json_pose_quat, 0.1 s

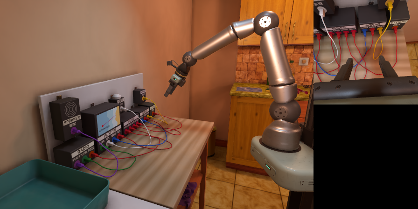R 537 -261 217, 48 -20 -85, -39 -92 0, 60. Base. Camera 569 856 454, 3 -96 -26, -100 -3 -1
{"arm": {"position": [0.537, -0.261, 0.217], "rotation": [0.055, 0.944, -0.189, 0.267], "gripper": 0.060}, "base": [0.000, 0.000, 0.000]}

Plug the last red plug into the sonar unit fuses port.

{"arm": {"position": [0.548, -0.237, 0.273], "rotation": [0.054, 0.943, -0.189, 0.268]}}
